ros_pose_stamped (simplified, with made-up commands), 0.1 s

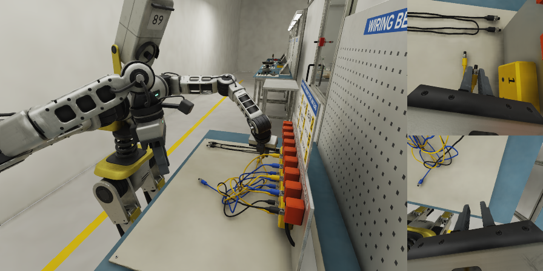R 328 -348 262, 18 7 -98, 42 -91 1, 24. L 546 187 68, 11 53 -84, 98 -20 0, 14. Base. Camera 553 -764 530, -27 88 -38, 95 30 0
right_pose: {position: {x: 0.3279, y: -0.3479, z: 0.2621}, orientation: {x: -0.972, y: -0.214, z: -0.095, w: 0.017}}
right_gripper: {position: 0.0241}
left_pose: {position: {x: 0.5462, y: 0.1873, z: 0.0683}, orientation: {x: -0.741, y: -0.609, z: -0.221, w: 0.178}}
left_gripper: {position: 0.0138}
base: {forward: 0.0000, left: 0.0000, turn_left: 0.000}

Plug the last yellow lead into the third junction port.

right_pose: {position: {x: 0.3278, y: -0.3481, z: 0.2620}, orientation: {x: -0.972, y: -0.214, z: -0.095, w: 0.018}}
left_pose: {position: {x: 0.5446, y: 0.1645, z: 0.1136}, orientation: {x: -0.808, y: -0.516, z: -0.240, w: 0.151}}
left_gripper: {position: 0.0005}
